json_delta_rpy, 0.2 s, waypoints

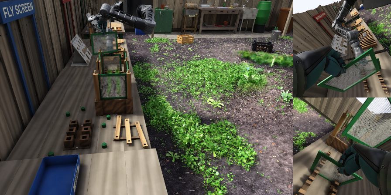R 381 133 903, 4 7 -100, 48 87 8, 11, tips 15 34 124, 24 61 125, 6 60 125, -10 40 66. L 488 230 1133, -1 -7 -100, 12 99 -7, 0, tips 16 -39 124, 24 -52 125, 6 -52 125, -10 -43 56. Base. Camera 1284 1883 1481, -54 -70 -47, -80 60 2

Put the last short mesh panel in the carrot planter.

{"right": {"position": {"x": 0.5, "y": -0.1, "z": 0.4}, "rotation": {"roll": 0.0, "pitch": -0.1, "yaw": 0.0}, "grip": 0.04, "thumb": {"thumb_x": 0.0, "thumb_y": 5.0, "thumb_z": 0.0}, "index": {"index_x": 0.0, "index_y": -3.3, "index_z": 0.0}, "middle": {"middle_x": 0.0, "middle_y": -4.0, "middle_z": 0.0}, "ring": {"ring_x": 0.0, "ring_y": 0.0, "ring_z": 0.1}}, "left": {"position": {"x": 3.8, "y": 5.4, "z": 56.0}, "rotation": {"roll": 0.5, "pitch": 0.0, "yaw": 10.5}, "thumb": {"thumb_x": 6.7, "thumb_y": -44.0, "thumb_z": -29.2}, "index": {"index_x": -5.4, "index_y": 21.6, "index_z": -12.5}, "middle": {"middle_x": -3.0, "middle_y": 24.8, "middle_z": -16.9}, "ring": {"ring_x": 0.0, "ring_y": 0.0, "ring_z": -0.1}}, "base": {"forward": 0.1, "left": 0.2, "turn_left": 0.0}}
